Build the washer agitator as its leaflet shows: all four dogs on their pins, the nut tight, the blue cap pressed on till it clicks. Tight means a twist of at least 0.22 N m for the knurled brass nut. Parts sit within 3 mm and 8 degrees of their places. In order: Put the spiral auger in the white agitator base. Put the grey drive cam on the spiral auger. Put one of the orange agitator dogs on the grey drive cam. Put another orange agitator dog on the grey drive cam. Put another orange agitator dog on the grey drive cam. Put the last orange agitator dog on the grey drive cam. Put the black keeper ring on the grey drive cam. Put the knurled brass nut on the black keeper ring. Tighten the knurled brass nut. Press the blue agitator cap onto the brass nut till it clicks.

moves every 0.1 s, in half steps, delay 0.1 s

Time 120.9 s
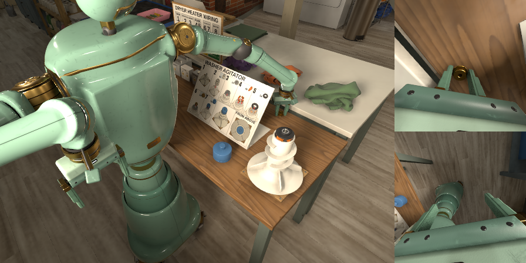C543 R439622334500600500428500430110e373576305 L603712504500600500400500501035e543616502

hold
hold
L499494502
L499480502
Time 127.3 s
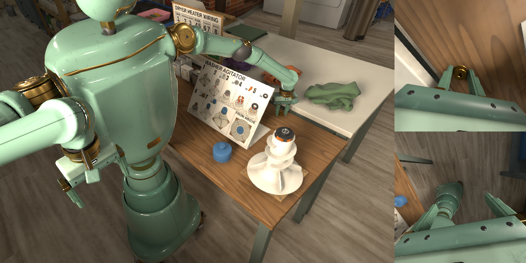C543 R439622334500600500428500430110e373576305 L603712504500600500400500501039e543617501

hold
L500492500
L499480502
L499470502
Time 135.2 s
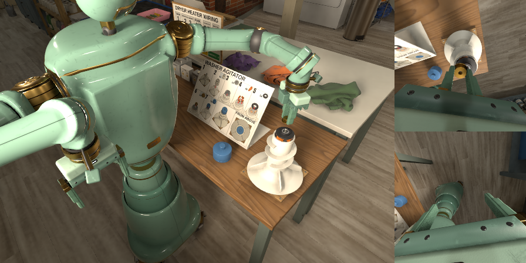C543 R440622334500600500428500430110e373576305 L573643412500600500522500402027e556599482

hold
hold
L499498490501500498500
L499500481502500496500
L497508480503500495500
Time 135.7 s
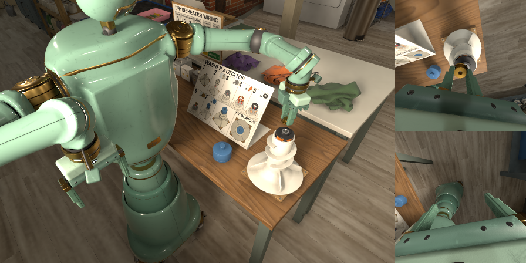C543 R440622334500600500428500430110e373576305 L573643411500600500523500403027e556599480

L497516485
L497518494
L500516500
hold
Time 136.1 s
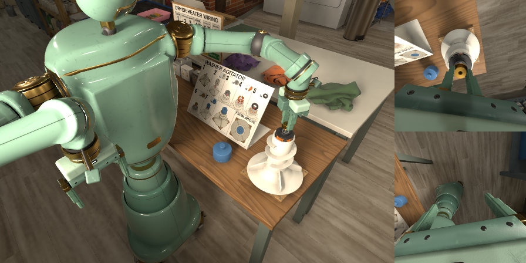C543 R440622334500600500428500430110e373576305 L572646407502600502523501403027e557601477

L500502500
hold
hold
L497500501
L497502501
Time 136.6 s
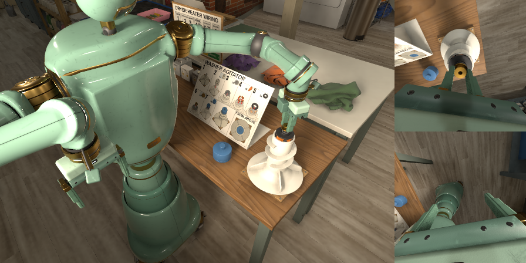C543 R440622334500600500428500430110e373576305 L573647407502600502523501403027e557601477

L499506502
L499508502
L499510502
L499510502
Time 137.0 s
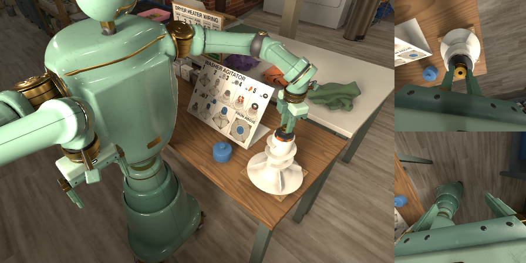C543 R440622334500600500428500430110e373576305 L572648408502600502523501403027e556602477

hold
L499498502
hold
hold
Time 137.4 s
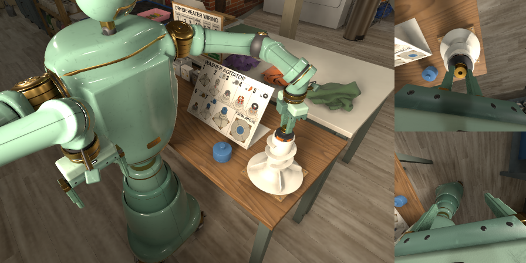C543 R440623333500600500428500430110e373576305 L572649407502600501523501403027e556602477

hold
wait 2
L501500503500516500500
L501500503500538500500
L501502503503568499500
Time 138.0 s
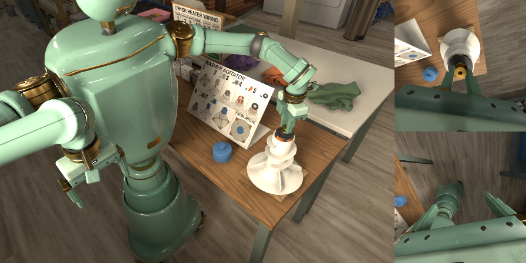C543 R440622334500600500428500430110e373576305 L572649407502600501519501402027e556602477

L502502501504594500500
L502500501504608500500
L502500501504610500500
L502500501504610500500e495524493
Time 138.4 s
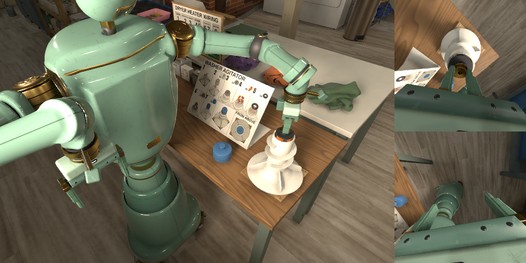C543 R439622334500600500428500430110e373576305 L572649407502600501459502409027e556604477

L503500499504608500500
L503500499503610499500
L503500499503610499500
L501500498503610499500e493526492
